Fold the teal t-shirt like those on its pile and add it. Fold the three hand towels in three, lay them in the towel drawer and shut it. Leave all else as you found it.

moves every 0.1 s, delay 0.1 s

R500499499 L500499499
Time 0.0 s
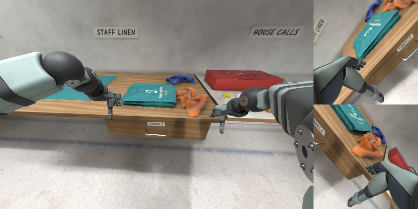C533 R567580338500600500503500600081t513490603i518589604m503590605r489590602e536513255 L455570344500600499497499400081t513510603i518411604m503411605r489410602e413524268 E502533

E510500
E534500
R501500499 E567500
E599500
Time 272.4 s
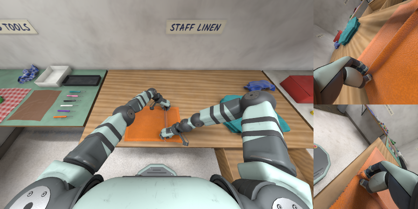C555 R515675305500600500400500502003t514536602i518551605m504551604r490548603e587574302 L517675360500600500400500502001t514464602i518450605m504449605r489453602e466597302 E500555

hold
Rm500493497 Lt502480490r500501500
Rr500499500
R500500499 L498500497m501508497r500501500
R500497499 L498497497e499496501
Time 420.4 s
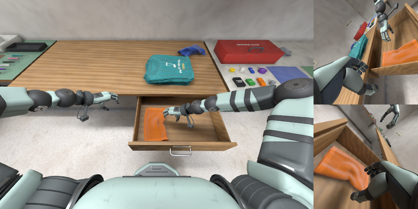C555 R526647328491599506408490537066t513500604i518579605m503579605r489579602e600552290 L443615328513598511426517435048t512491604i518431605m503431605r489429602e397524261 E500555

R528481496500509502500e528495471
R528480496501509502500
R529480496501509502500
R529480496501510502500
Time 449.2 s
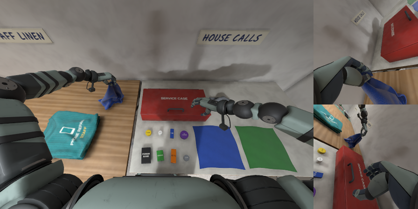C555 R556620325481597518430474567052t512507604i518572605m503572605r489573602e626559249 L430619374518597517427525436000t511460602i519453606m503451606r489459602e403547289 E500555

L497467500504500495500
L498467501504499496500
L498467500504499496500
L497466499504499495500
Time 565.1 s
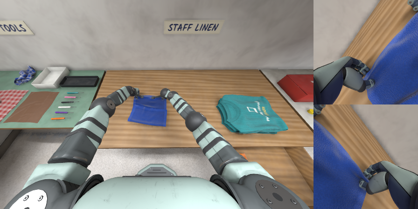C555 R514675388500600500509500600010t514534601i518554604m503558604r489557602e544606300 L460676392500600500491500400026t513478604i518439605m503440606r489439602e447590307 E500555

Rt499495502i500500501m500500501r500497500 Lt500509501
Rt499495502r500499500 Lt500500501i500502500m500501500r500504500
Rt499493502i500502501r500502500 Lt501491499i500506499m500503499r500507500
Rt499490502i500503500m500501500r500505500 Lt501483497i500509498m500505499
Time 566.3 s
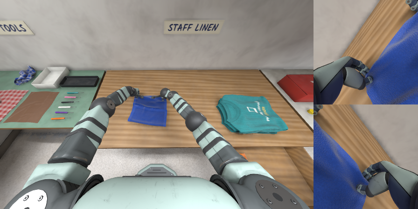C555 R514675388500600500509500600024t512521604i518558605m503558605r489557602e544606300 L460676392500600500491500400010t513468602i518447605m503444605r489447602e447590307 E500555

Rt502518494i500491497r500497500 Lt499510502r500497500
Rt502513495i500491497m500495499 Lt499507502i500501500m500502500r500501500
Rr500498500 Lt500505502i500501500m500501500
Rt500508497i500492498r500498500 Lt500498500i500504499m500502499r500505500
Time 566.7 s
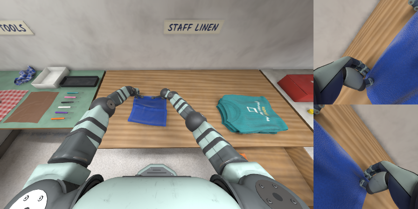C555 R514675387500600500509500600004t514536600i517552604m503553603r489553602e544606300 L460676392500600500491500400017t513474604i518444605m503445606r489444602e447589307 E500555

Rt500505499i500493499r500497500 L499502496t501493499i500506499m500503499r500506500
Rt500509497i500490497m500497499 Lt501488496i500509497m500505498
Rm500496499r500498500 Lt502483494i499510497m501506498r500503500
Rt501512495i499489496m501495499r500498500 Lt502482493i499510497m501506498r500502500
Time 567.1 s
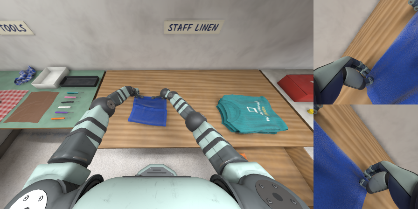C555 R514675388500600500509500600003t514536601i518552605m503552604r489550602e544606300 L460676392500600500491500400008t513469603i518450604m503447605r489450602e447590307 E500555

Rt501515493i499487495m501494498 Lt502480491i499512496m501507498
Rt501516492i499486495 Lt502479490i500513495m500508497r500502500
Rt501517492i499485495m500494498r500499500 Lt503478489i500514494m500508497r500502500
R501499498 Lm500509497r500502500
Rt502518491i500484494m500493498r500498500 L500500497t502478489r500502500
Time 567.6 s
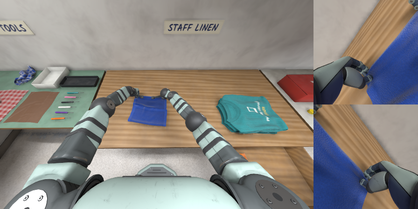C555 R514675388500600500509500600002t514537601i516552605m503550604r489548603e544606300 L460676392500600500491500400003t514466602i518451604m503450604r489453602e447590307 E500555

R501499498t502519490i500483493 Li499515494
Rm500493497r500498500 Lt502478489
Lm501508497r500501500
Lt501477489r500501500
hold
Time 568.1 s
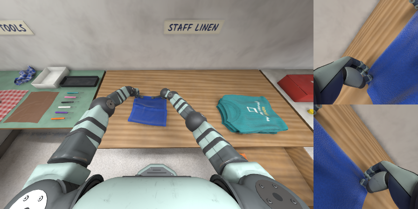C555 R514675388500600500509500600001t513537601i515552605m503549604r489546603e544606300 L460676391500600500491500400002t515465603i520451605m504452604r489455602e447589307 E500555

Lt501477488r500501500
Lt501477488i497516493m500507497r500501500
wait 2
L500501497t502477488
Li500517493
R501499497
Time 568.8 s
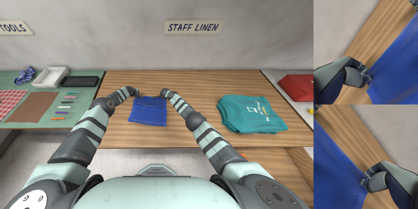C555 R514675388500600500509500600001t513537601i515552605m503549604r489546603e544606300 L460676391501600500491500400001t514465603i516450605m504452604r489456602e447589307 E500555

R502499496
hold
hold
hold
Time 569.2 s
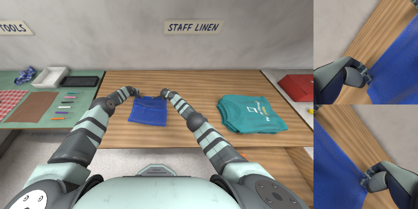C555 R514675387500600500509500600001t513537601i515552605m503549604r489546603e545607299 L460676392500600500491500400001t514465603i516451605m504452604r489456602e447589307 E500555

R501495498502500500500 L500497498501500500500
R502492497504501500500 L501493499503500500500
R503490497504501500500 L502491500504501500500
R503490497504501500500m501493497 L502489500504501500500
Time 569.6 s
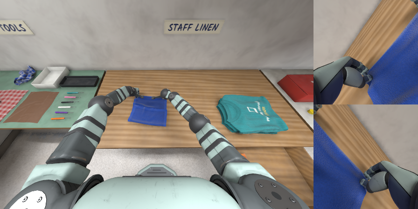C555 R514673387500600503509497599001t513537601i515552605m503549604r489546603e549609298 L461674392501600503491503400001t514465603i516450605m504452604r489456602e446587307 E500555

R503490497504501500500 L502488499504500500500
R503490497504501499500 L502488499505500500500
R503486496505501499500 L503486499505501499500
R504481495505501499500 L503482499505502499500
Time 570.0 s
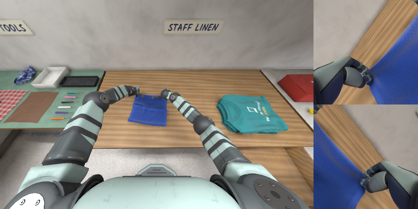C555 R515669386501600509510491599001t513537601i515552605m503549604r489546603e554612297 L462670392501600509490509401001t514465603i516450605m504452604r489456602e443582308 E500555

R504479494505502500500 L503479498505502499500
R504479494505502500500 L503479497505501500500
R505480494505501499500 L503480498506501500500e492487499
R505480494505501499500e506498501 L503481497505502499500m500507497e491489499
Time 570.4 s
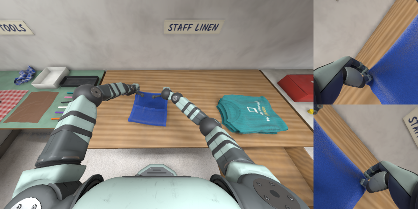C555 R517660385502598518513482598001t513537601i515552605m503549604r489546603e563613296 L463661393502598518488518402001t514465603i516450605m504452604r489456602e438572308 E500555

R502483491505501500500e510504496 L501483492504501499500e489487498
R499486486504501500500 L499485487503500500500
R499487483 L498487484502500500500
R498485484502500500500 L498486483502500499500
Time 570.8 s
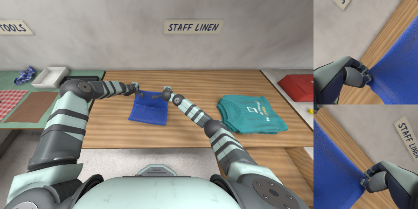C555 R517653380503597523514477596001t513537601i515552605m503549604r489546603e568615293 L463654389503597523487523404001t514465603i516450605m503452604r489456602e433565307 E500555

R499487484503500500500 L497487483502500499500
R498488484 L497488483502500500500
R498491484501500499500 L498491484
R498494484 L498495484501500500500
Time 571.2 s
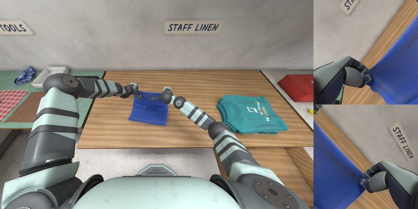C555 R516648374503597526513474596001t513537601i515552605m503550604r489546603e572616292 L462650382504597525487525404001t514465603i516450605m503452604r489456602e428558305 E500555

R499496484 L498496484
R499496484 L498496484
R498496483 L498496484
R498496484 L498497484
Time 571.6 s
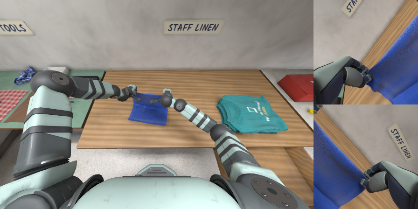C555 R515647367504597526513474596001t513537601i515552605m503550604r489546603e574617290 L462648376504597526487526404001t514465603i516450605m503452604r489456602e425554303 E500555

R499498490 L498498490
L499498496
hold
hold
